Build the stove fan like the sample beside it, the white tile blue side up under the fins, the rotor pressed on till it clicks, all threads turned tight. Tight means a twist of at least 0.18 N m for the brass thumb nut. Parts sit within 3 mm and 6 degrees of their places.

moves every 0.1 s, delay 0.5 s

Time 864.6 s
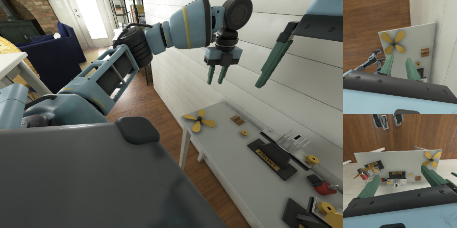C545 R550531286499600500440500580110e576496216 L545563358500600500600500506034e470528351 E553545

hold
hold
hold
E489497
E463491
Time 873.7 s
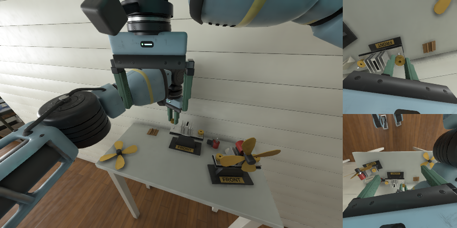C534 R491533304500600500400500509110e560499277 L502584357499600500429500571026e450537301 E504534

hold
hold
L500510500
L500519499
L500519500
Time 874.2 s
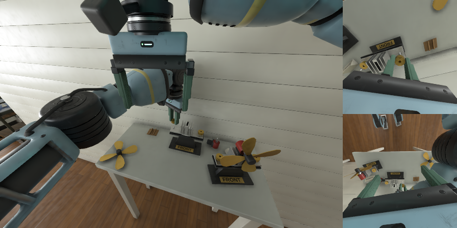C534 R491533304500600500400500509110e560499277 L503584357499600500435500576026e451537301 E504534

L500512501
L500507500
L500505499
L500503500
hold
hold
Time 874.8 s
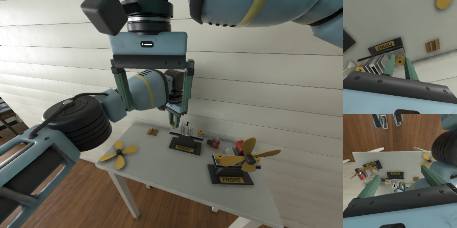C534 R491533304500600500400500509110e560499277 L503589356499600500434500575026e450540301 E504534

L500501500500523500500
L500501500501547500500e498497501
L500501500501556500500
L500501500501556500500
L500501500501556500500
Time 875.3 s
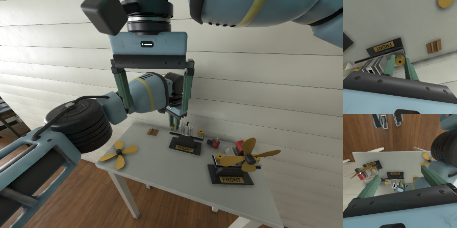C534 R491533304500600500400500509110e560499277 L503592357499600500434500576026e450541302 E504534

L500501500501557500500
L500501500501557500500e497499501
L500501500501557500500
L500501500501557500500
L500501500501553499500
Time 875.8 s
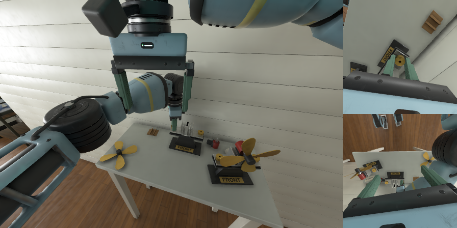C534 R491533304500600500400500509110e560499277 L503592357499600500503500600026e449541302 E504534

L500501500500533499500
L500501501500513499500
hold
hold
L500501500501486499510e497497501
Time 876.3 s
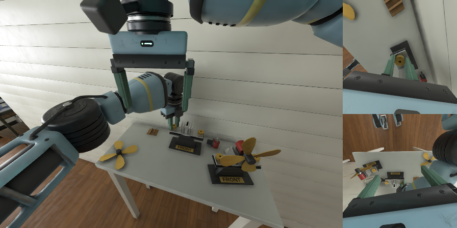C534 R491533304499600500400500509110e560499277 L503592356499600501583500556026e448541302 E504534

L500501500500470499508
L500500500500455499500
L500500500499445500500
L500499500499441500500e502498500
L501499500499440499500
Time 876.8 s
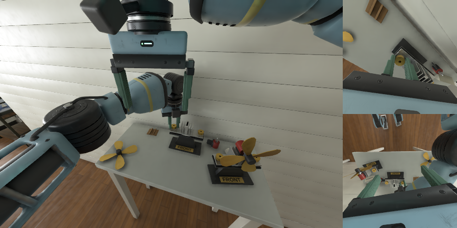C534 R491533304500600500400500509110e560499277 L503592356500600500598500518026e448542302 E504534

L500498501500441500500
L500499500500442500500e502498501
L500501499499442500500
L500500500499442500500
L500500500500442500500e500499500
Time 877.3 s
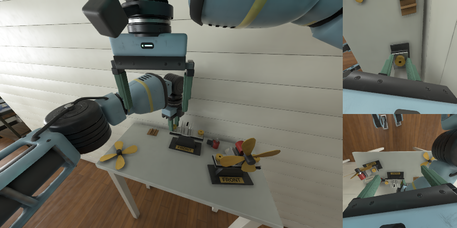C534 R491533304500600500400500509110e560499277 L503592356500600500553500585034e448542302 E504534

L500500500500441500500
L500500500500440500500
L500501500499439500500e501498499
L500500500499439500500
L500499500500440500500
